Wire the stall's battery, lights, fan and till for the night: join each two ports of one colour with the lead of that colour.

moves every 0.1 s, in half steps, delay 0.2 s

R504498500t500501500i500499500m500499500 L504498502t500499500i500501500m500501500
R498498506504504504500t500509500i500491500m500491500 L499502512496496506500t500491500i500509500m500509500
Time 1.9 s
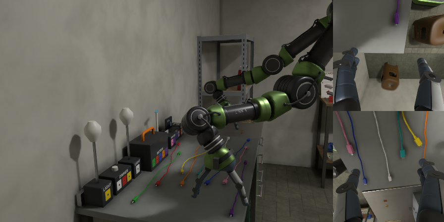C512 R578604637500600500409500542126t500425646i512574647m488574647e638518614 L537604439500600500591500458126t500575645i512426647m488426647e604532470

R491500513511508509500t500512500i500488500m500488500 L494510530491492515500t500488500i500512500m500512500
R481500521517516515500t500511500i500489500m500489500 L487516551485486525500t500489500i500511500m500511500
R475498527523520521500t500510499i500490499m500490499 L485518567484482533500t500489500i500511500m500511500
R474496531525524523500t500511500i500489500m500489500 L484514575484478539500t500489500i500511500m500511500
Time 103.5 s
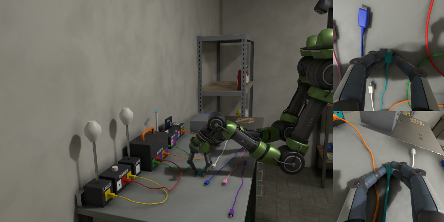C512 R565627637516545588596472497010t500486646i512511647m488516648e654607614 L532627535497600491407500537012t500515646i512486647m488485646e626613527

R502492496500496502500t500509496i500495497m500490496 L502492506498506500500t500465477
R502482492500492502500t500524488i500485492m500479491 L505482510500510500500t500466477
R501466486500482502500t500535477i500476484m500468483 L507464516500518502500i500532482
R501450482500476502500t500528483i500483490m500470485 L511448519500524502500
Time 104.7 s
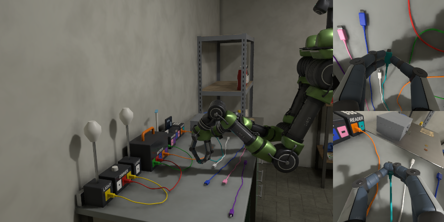C512 R564614631497545589595472517000t500492644i512498643m488517648e659610614 L534615540495600492418500557009t500512644i512486646m488486646e620611528

L502494502
L502482502
L502468502
L502458502
L502456502t500467478m500532483
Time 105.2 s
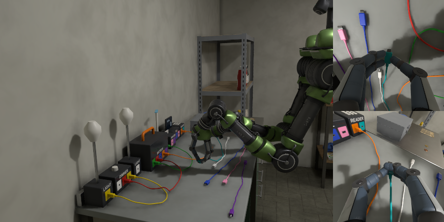C512 R564614631497545589594472518000t500492644i512498643m488517648e660610614 L534614541495600492418500557009t500512644i512486646m488486646e620611528

L502466502
hold
hold
L504496500
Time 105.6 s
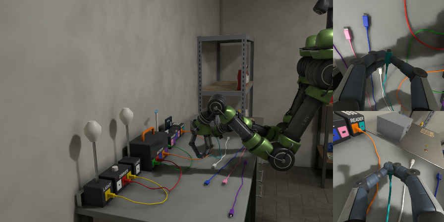C512 R564614631497545589594472518000t500492644i512498643m488517648e660610614 L534608541495600492418500557009t500512644i512486646m488486646e616609529

hold
hold
B501500496
B503501485
B506501468
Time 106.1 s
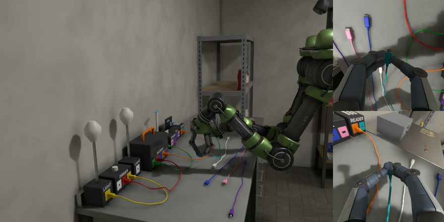C512 R564614631497545589594472518000t500492644i512498643m488517648e660610614 L534607541495600492418500557009t500512644i512486646m488486646e616609529

B508502452
B511502440
B513502432
B514502428
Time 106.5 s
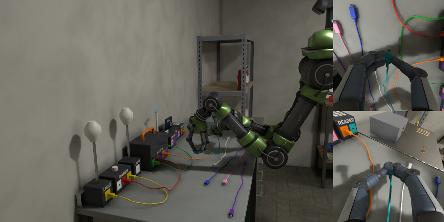C512 R567614642504545589596472510000t500492644i512498643m488517648e661610617 L531607554494600493423500564009t500512644i512486646m488486646e611609536

B513502428
R504498500t500512495m500477489 Lt500467479i500533481 B511502434
B510502444
B508502457
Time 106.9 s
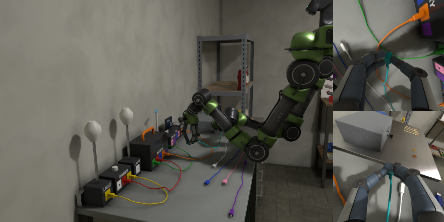C512 R579614668522545586596472491000t500492644i512498643m488517648e666610624 L525607589493600494437501578009t500512644i512486646m488486646e600609555

B505501473
hold
hold
hold
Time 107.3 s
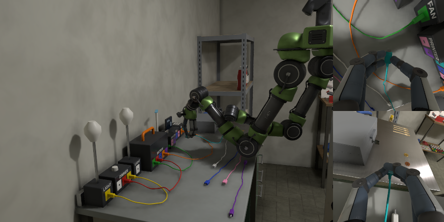C512 R589614683533545583594472478000t500492644i512498643m488516647e670610628 L526607612492600494448501585009t500512644i512486646m488486646e596609568

hold
hold
R504494500500494500500 L507494518498508508500
R508488498500488498500 L512490535497518514500
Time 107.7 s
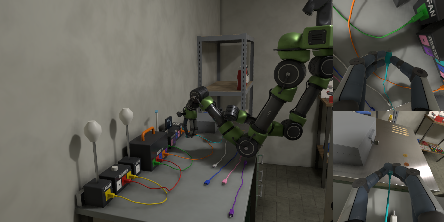C512 R590614682533545583594472478000t500491644i512498643m488516647e670610628 L526607611492600495448500586009t500512644i512486646m488486646e596609568

R512484495500480498500 L521488561495526522500
R514482495500476496500 L526490581493532526500
R516482495500472496500 L531494601492534530500
R518484493500472496500 L536500614492536530500
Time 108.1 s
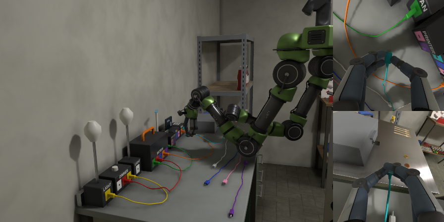C512 R590613682529545584594472482000t500491644i512498643m488516647e672611628 L527606616486599494454499589009t500512644i512486646m488486646e597609569

R520486493500470496500 L539506624494536530500
R520490491502470494500 L539510630494536530500t500468480i500533480m500532482
R520490491502470494500 L539512632494536530500
R522494491500470494500 L537516632493536528500
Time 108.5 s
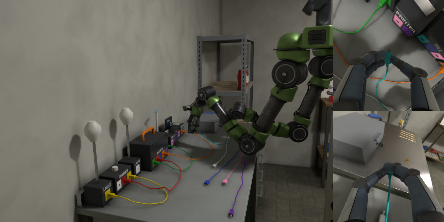C512 R592611682517545588595470497000t500491644i512498643m488516647e679613628 L531606632470595494472497596009t500512644i512486646m488486646e602609575

R522496491500470496500 L535518632493534528500
R522498491500470496500 L533522632495534528500
R520500491500472496500 L529524631496536530500
R518502493500472496500 L525528627494536530500
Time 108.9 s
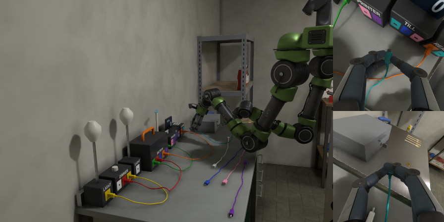C512 R594610680504544590593467512000t500491644i512498643m488516647e687616627 L536608653455589497491499600009t500512644i512486646m488486646e606608581

R516504493500472496500 L516528619494536530500
R514504495500474496500 L510528608493536528500
R512504495500478496500 L503526588495532526500
R508502496500482496500 L497522566495528522500
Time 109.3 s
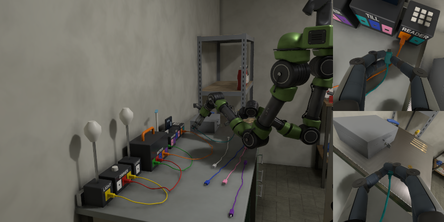C512 R597610679491544589590465526000t500491644i512498643m488516647e695617627 L539612673441581503509503600009t500512644i512486646m488486646e609606587

R506502496500488498500 L496514540499520516500
hold
L500502506
hold
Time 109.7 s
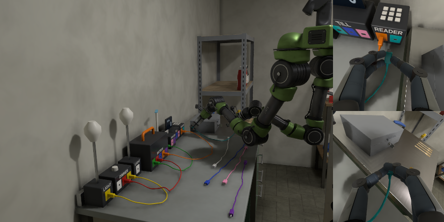C512 R598611679482545588586463536000t500491644i512498643m488516647e700618627 L539616686432573511524508597009t500512644i512486646m488486646e609605591

hold
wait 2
R502500498 L500498496
R500500498
hold
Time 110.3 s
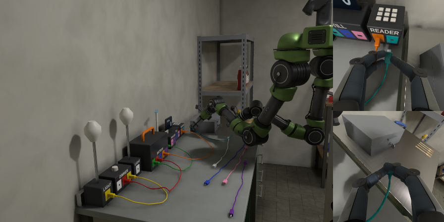C512 R598611679481545588585463537000t500491644i512498643m488516647e700618627 L539616687431572513526508596009t500512644i512486646m488486646e609605591

R500500498 L500500498
hold
hold
Lt500468481i500533480
hold
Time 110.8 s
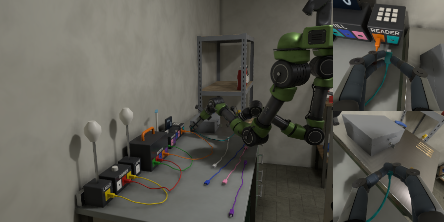C512 R598611679481545588585463537000t500491644i512498643m488516647e700618627 L538617686432572513526508596009t500512644i512486646m488486646e609605590

L498498500496500492500
L492498502491500478500
L486498507486500467500
L482500509484500457500
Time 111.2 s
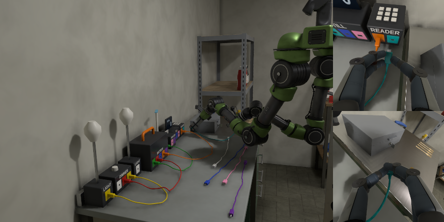C512 R598611679481545588585463537000t500491644i512498643m488516647e700618627 L538617686433573512526509596009t500513644i512487646m488486646e609605591

L480500509484498455500
Rt500512495m500477489 L480500509484498453500
L480500507484500453500
L480500507482500453500
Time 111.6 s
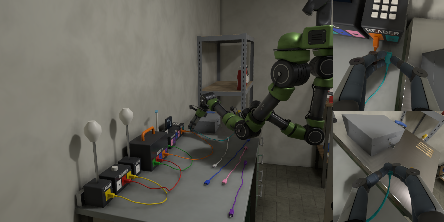C512 R598611679481545588585463537000t500491644i512498643m488516647e700618627 L536618688450586505528511595009t500513644i512487646m488486646e602598598

L480500507481500451500
L478500509482500453500
L478500507486500461500
L480500507493500474500
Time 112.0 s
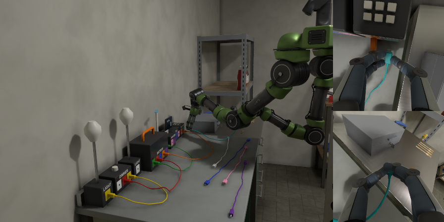C512 R598611679481545588585463537000t500491645i512498642m488515647e700618627 L533618689474596496531512594009t500513644i512487646m488486646e592587605

L482500505
L486500505500500494500
L486500505
L488500503
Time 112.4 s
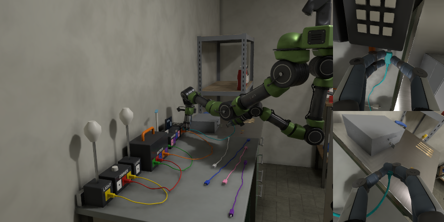C512 R598611679481545588585463537000t500491645i512498642m488515647e700618627 L530619690488599491532512594009t500513644i512487646m488486646e584575610

L488500503
L488498503i500527485m500533480
L488498503
L486496505
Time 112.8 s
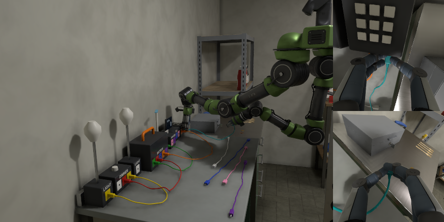C512 R598611679481545588585463537000t500491645i512498642m488515647e700618627 L528619691489599491533512594007t500512644i512490645m488486646e582572611

L484496505
L480498507
L478498507502496504500
L476498509502492504500t500466477m500531484
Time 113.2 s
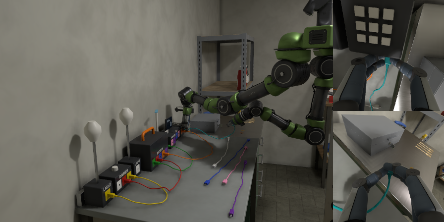C512 R598611679481545588585463537000t500491645i512498642m488515647e700618627 L527619691490599491533512594007t500511644i512489646m488486646e581569612

L477496513502486504500i500519489
L479496515502482504500
L479496515502482504500
hold
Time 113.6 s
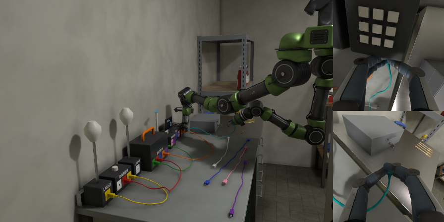C512 R599611678481544588585463537000t500491645i512498642m488515647e700618627 L527619691490599490527513595000t500506642i512498642m488487646e580568613

hold
hold
hold
hold
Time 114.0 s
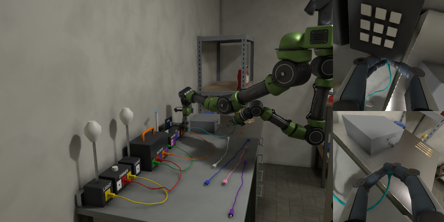C512 R599611678481544588585463537000t500491645i512498642m488515647e700618627 L527619692491599489521513597000t500505642i512496642m488486646e580567613

L490494505
L504494498
L516492493
L529490488
L541488484
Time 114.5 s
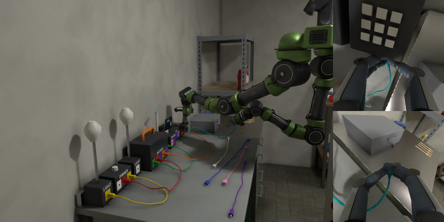C512 R598611679481545588585463537000t500491645i512498642m488515647e700618627 L527619691490599489520513597000t500505642i512498642m488486646e581569613

L549488479
L551486475502500500500
L551484471504500500500
L554486465506500500500
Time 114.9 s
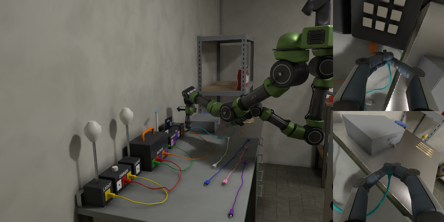C512 R598611679481545588585463537000t500491645i512498642m488515647e700618627 L532618690489599490521512597000t500506642i512502640m488486646e585577610

L564490457508500498500
L575496448508500498500
L585502441508500498500
L591512437508500498500
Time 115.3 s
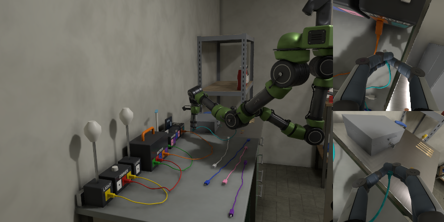C512 R598611679481545588585463537000t500491645i512498642m488515647e700618627 L541616685489599494521508597000t500506642i512502640m488486646e590586605

L591522439508500498500
L579534446508500498500
L564538457508500500500
L542530470
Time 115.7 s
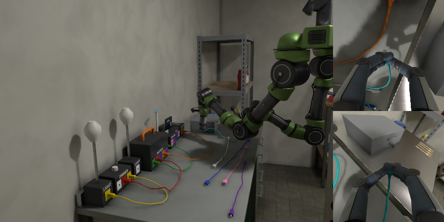C512 R598611679481545588585463537000t500491645i512498642m488515647e700618627 L554618676490600499521503598000t500506642i512502640m488486646e599598596

hold
hold
L504502498500500498500
hold
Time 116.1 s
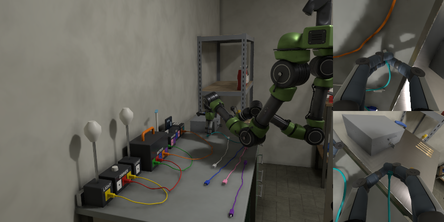C512 R598611679481545588585463537000t500491645i512498642m488515647e700618627 L561623671490599502521500598000t500506642i512502640m488486646e605605588

hold
L502508500
L502514502500498500500
L502520502
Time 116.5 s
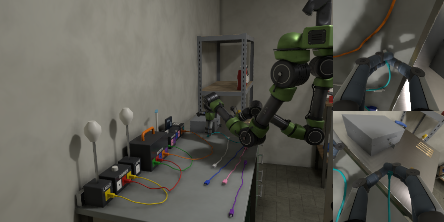C512 R598611679481545588585463537000t500491645i512498642m488515647e700618627 L561623671491600502521500598000t500506642i512502640m488486646e605605588

L502518502t500472480i500513492
L502514500502500500500t500481488i500506497m500523490
Lt500499498i500491503m500508497
L502506498t500513504i500481506m500496501
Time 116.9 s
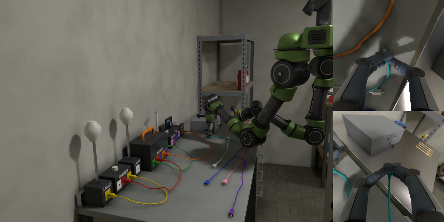C512 R598611679481545588585463537000t500491645i512498642m488515647e700618627 L561626672491600502520500598000t500505642i512502640m488486646e606605588

L502506498t500516504i500481505m500494501
L502506498t500517505i500482506m500494501
L500506496t500508502i500482506m500497500
Lt500501500i500481506
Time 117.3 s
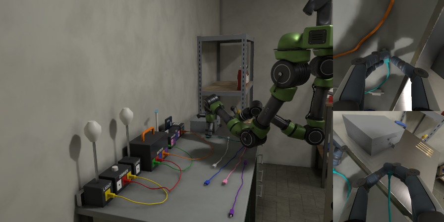C512 R598611679481545588585463537000t500491645i512498642m488515647e700618627 L561626672491600503520499598013t500517645i512493642m488481647e606605587

L500504494i500480506m500501499
L500494494i500480506
L500482494i500480507m500501500
L500462496i500481506
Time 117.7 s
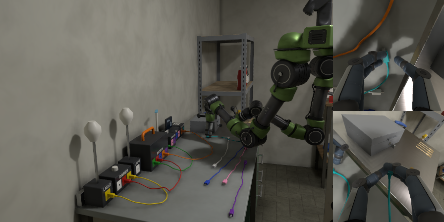C512 R598611679481545588585463537000t500491645i512498642m488515647e700618627 L561625672491600503521499598020t500521646i512487643m488480647e606606587

L500444498i500490503
L502446500i500507498
Li500512497
L502484498i500511497
